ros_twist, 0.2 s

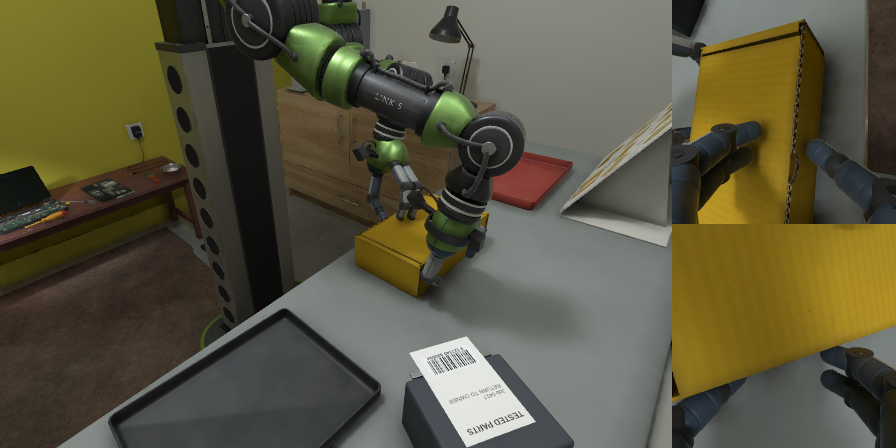R 577 -55 43, -16 45 -88, 14 89 43, 58, tips 0 -38 146, 12 37 146, -12 37 147. L 434 -17 67, 48 -39 -79, -85 3 -53, 38, tips 0 27 145, 12 -26 147, -12 -32 147. Base. Camera 794 -556 435, -59 62 -52, 74 68 -3

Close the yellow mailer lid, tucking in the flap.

right_twist: {linear: {x: 0.000, y: 0.000, z: 0.000}, angular: {x: 0.00, y: 0.00, z: 0.00}}
right_gripper: {position: 0.058}
right_thumb: {thumb_x: 0.000, thumb_y: 0.000, thumb_z: 0.000}
right_index: {index_x: 0.000, index_y: 0.003, index_z: 0.005}
right_middle: {middle_x: 0.000, middle_y: 0.000, middle_z: 0.000}
left_twist: {linear: {x: 0.001, y: 0.004, z: -0.012}, angular: {x: -0.01, y: -0.05, z: 0.00}}
left_gripper: {position: 0.031}
left_thumb: {thumb_x: 0.000, thumb_y: 0.000, thumb_z: 0.000}
left_index: {index_x: 0.000, index_y: 0.000, index_z: 0.000}
left_middle: {middle_x: 0.000, middle_y: 0.000, middle_z: 0.000}
cmd_vel: {linear: {x: 0.000, y: 0.000}, angular: {z: 0.00}}
